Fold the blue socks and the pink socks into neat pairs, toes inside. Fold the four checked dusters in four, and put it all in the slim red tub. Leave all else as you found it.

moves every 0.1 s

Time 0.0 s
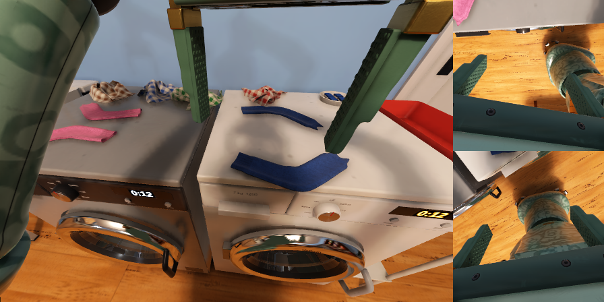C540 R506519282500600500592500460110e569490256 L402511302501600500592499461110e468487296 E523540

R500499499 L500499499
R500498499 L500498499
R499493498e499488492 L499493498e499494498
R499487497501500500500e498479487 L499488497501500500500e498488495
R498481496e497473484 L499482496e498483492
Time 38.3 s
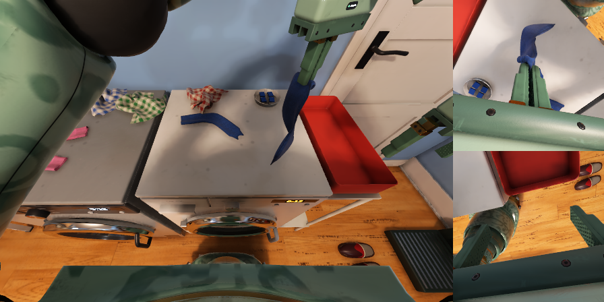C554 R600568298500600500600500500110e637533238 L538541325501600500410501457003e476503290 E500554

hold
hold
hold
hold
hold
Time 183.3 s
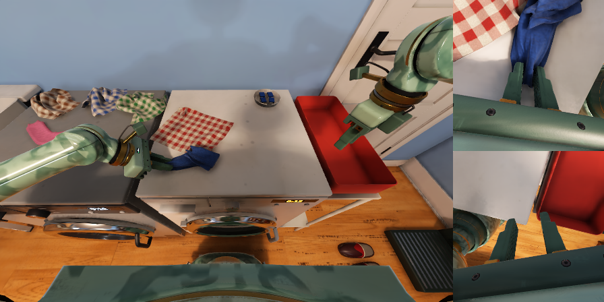C554 R575578313500600500587500548032e629529264 L452608315556580522537500407016e368563253 E500554

hold
hold
L500501499500500500492
hold
hold
hold
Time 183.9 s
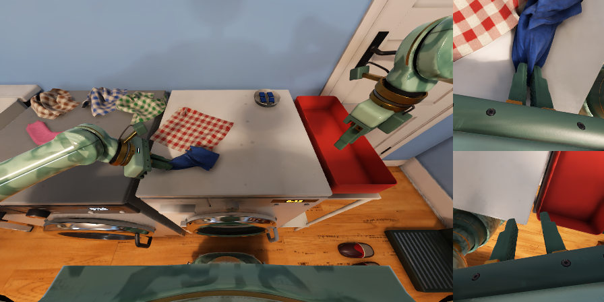C554 R575578313500600500587500548032e629529264 L452608315556580522537500407007e368563253 E500554

L500500500500500500495
hold
hold
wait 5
L500496500498500504500
L502491500496500508500
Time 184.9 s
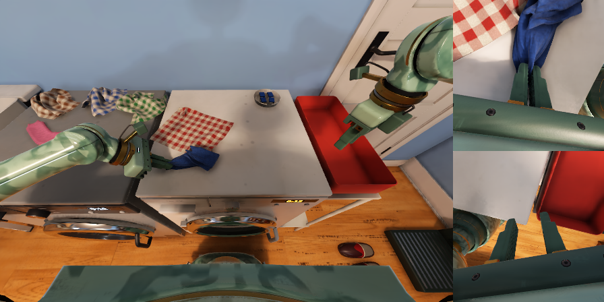C554 R575578313500600500587500548032e629529264 L452608315556580522537500407005e368563254 E500554

L504485501494501512500
L505482501493501515500
L506482501493501517500
L507485502493500518500
L508488503493500518500
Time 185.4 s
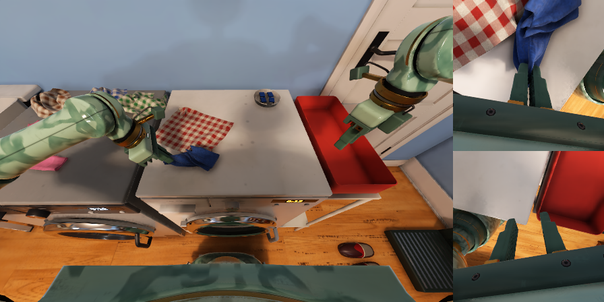C554 R575578313500600500587500548032e629529264 L454599316531594511537499407005e377561272 E500554

L509489503493501518500
L509489502493501517500
L509489502494500517500
L509490503494500517500
L509490503494501518500e535474531
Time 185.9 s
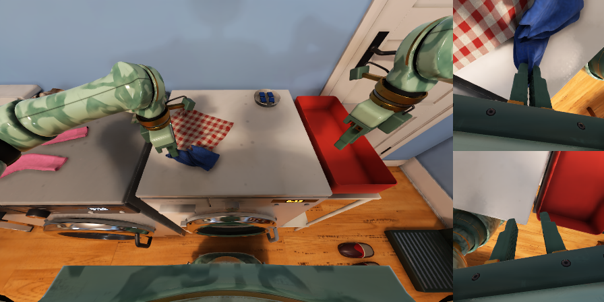C554 R575578313500600500587500548032e629529264 L459594318499600500536500407005e392550293 E500554

L511493503495503517500
L514496502497505517500
L515498502499506517500
L516498503499506517500
L515498503499506517500
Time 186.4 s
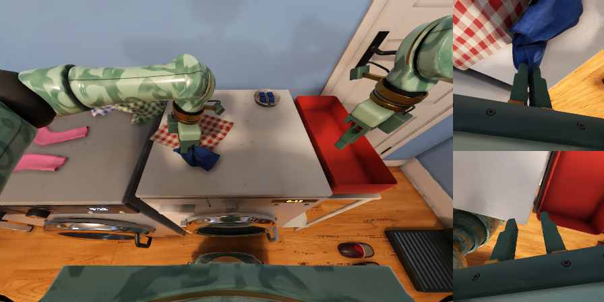C554 R575578313500600500587500548032e629529264 L466592320467594496528505404005e414537305 E500554

L515498503498506517500e549475511
L516501503498506517500e551475507
L517504503497507516500e552480503
L518508502495507515500e553490500
L518510502494507514500e553498497
